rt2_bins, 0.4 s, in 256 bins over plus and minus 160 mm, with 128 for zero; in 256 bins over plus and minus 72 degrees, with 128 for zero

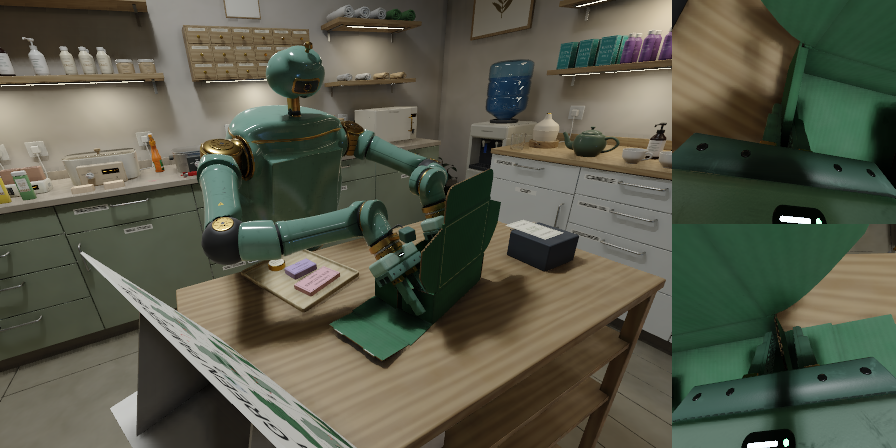R 652 -121 43, 68 0 -73, 2 -100 1, 26. L 606 102 36, 43 0 -90, 0 -100 0, 9. Camera 922 -597 444, -68 63 -38, 70 72 -5

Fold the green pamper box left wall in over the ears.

0 104 129 161 128 128 127 195 128 128 128 129 128 128 255
